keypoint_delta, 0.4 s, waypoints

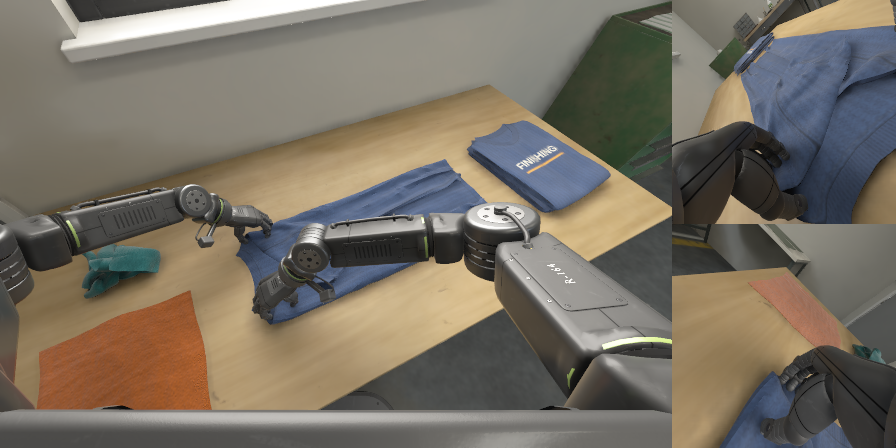R -121 611 206, 1 100 0, -91 1 -41, 41, tips 13 12 104, 18 66 105, 3 66 105, -10 67 102, -23 69 91. L -207 614 395, 0 100 0, -91 0 -41, 41, tips 13 -12 105, 18 -66 105, 3 -66 105, -11 -68 102, -23 -69 92. Base. Head 0 54. Camera 1429, 0 81 58, 100 0 0

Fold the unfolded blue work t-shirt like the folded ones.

R499503500505499501497499498t500500500i500501501m500500500r500500500l500500500 L500502500494499496502501500t500500500i500500501m500499500r500500501 B500500500
